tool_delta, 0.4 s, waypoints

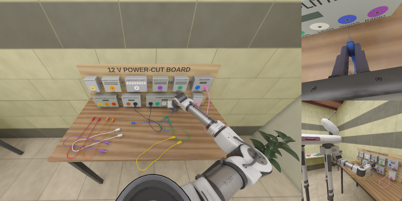R 171 566 571, -2 85 53, 100 1 1, 13. Base. Camera 1441, 0 65 76, 100 0 0

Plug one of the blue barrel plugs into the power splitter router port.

R513501509499500500487 B500500500
